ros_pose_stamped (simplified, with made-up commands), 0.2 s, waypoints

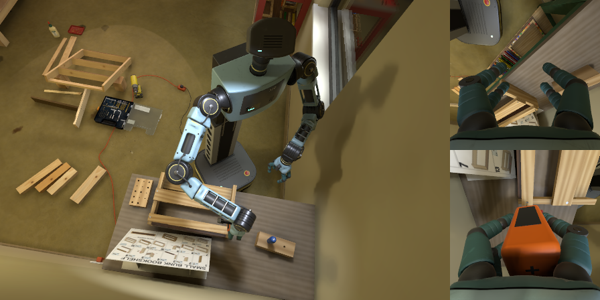R 497 -318 241, -3 -6 -100, -78 62 -2, 35, tips 19 -21 128, 19 30 130, -19 -3 121, -19 -12 127. L 372 19 190, 12 -16 -98, 99 12 10, 55, tips 19 35 131, 19 -36 131, -19 -36 131, -19 35 131. Base. Camera 555 -513 1441, -31 27 -91, 50 86 8
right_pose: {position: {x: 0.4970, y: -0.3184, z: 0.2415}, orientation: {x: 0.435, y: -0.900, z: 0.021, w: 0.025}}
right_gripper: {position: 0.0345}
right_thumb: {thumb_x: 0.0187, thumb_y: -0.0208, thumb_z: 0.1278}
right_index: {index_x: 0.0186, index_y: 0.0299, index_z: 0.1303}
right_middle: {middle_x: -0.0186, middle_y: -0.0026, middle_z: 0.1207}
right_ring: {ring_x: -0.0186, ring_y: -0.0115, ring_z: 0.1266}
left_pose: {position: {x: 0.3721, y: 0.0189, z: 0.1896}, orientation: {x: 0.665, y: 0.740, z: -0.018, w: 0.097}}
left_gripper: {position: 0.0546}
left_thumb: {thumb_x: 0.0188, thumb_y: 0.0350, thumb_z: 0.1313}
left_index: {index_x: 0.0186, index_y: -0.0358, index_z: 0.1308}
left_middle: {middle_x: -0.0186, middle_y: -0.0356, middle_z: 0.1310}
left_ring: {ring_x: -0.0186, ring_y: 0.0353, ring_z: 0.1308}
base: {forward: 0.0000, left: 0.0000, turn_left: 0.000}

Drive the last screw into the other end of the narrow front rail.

right_pose: {position: {x: 0.4963, y: -0.3195, z: 0.2274}, orientation: {x: 0.432, y: -0.901, z: 0.016, w: 0.024}}
right_gripper: {position: 0.0191}
right_thumb: {thumb_x: 0.0184, thumb_y: 0.0156, thumb_z: 0.1061}
right_index: {index_x: 0.0186, index_y: -0.0296, index_z: 0.0841}
right_middle: {middle_x: -0.0186, middle_y: -0.0265, middle_z: 0.0970}
right_ring: {ring_x: -0.0186, ring_y: 0.0290, ring_z: 0.0894}
left_pose: {position: {x: 0.3737, y: 0.0179, z: 0.1893}, orientation: {x: 0.665, y: 0.741, z: -0.018, w: 0.095}}
left_gripper: {position: 0.0543}
left_thumb: {thumb_x: 0.0188, thumb_y: 0.0355, thumb_z: 0.1308}
left_index: {index_x: 0.0186, index_y: -0.0363, index_z: 0.1307}
left_middle: {middle_x: -0.0186, middle_y: -0.0358, middle_z: 0.1310}
left_ring: {ring_x: -0.0186, ring_y: 0.0360, ring_z: 0.1309}
base: {forward: -0.0001, left: -0.0003, turn_left: 0.000}
